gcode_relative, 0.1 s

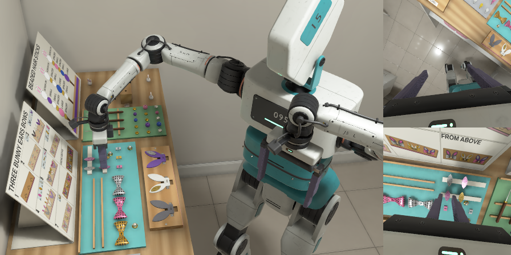R 394 -537 52, 0 1 -100, -66 -75 0, 30. L 347 136 358, 0 0 -100, 0 -100 0, 128. Base. Camera 1140 437 1235, -60 -47 -65, -64 77 4

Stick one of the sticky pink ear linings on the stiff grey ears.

T1 G91 G1 X0.0 Y0.2 Z-1.1
